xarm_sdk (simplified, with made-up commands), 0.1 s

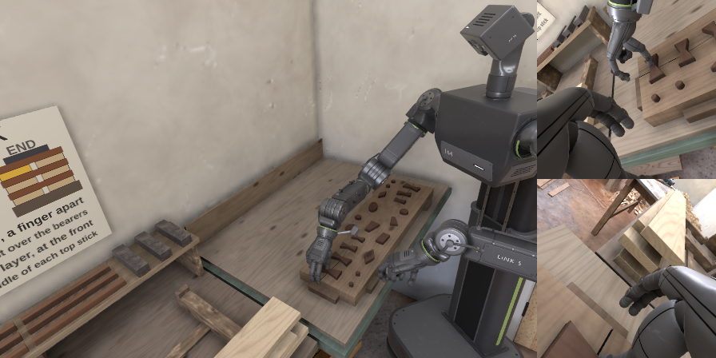R 602 11 82, 4 2 -100, 81 59 4, 50, tips 13 8 104, 20 71 105, 5 71 105, -8 33 56, -18 33 50. L 456 176 157, 4 -3 -100, -82 57 -5, 50, tips 13 -8 104, 20 -70 105, 6 -71 106, -8 -34 55, -18 -33 50. Base. Camera 884 708 837, -18 -86 -47, -96 27 -11
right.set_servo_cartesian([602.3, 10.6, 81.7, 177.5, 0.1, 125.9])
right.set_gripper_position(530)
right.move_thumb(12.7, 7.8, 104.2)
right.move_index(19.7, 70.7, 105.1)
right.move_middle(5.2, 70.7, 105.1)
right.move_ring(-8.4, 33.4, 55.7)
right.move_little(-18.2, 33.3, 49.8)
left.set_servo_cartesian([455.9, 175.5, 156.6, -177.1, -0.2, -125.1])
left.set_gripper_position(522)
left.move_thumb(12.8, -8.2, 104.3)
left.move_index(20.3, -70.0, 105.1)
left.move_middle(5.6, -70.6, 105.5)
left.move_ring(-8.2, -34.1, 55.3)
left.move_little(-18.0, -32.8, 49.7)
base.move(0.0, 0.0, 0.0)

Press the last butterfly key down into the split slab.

right.set_servo_cartesian([602.9, 8.5, 77.5, 176.3, 0.2, 125.8])
right.set_gripper_position(481)
right.move_thumb(12.9, 12.6, 104.8)
right.move_index(20.0, 70.6, 104.9)
right.move_middle(5.2, 70.7, 105.0)
right.move_ring(-8.4, 33.4, 55.6)
right.move_little(-17.8, 33.3, 49.6)
left.set_servo_cartesian([457.6, 175.5, 155.5, -177.2, -0.3, -125.1])
left.set_gripper_position(523)
left.move_thumb(12.1, -8.8, 104.5)
left.move_index(20.3, -69.7, 105.1)
left.move_middle(5.6, -70.1, 105.5)
left.move_ring(-8.2, -34.3, 55.4)
left.move_little(-17.9, -32.8, 49.7)
base.move(0.0, -0.1, 0.0)
